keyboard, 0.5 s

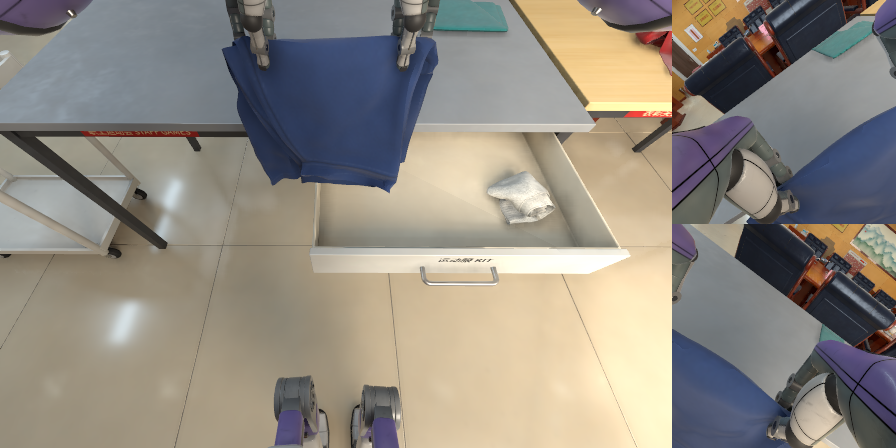R 83 182 357, 0 100 0, -1 0 100, 4, tips 16 29 125, 22 49 125, 4 48 126, -12 46 121. L -90 182 356, 0 100 0, 1 0 -100, 3, tips 15 -33 125, 22 -50 126, 5 -51 126, -13 -49 122. Base. Head 0 60. Camera 1191, 0 87 50, 100 0 0

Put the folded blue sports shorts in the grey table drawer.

R> x4 L> x3 B -19 -70 0.1
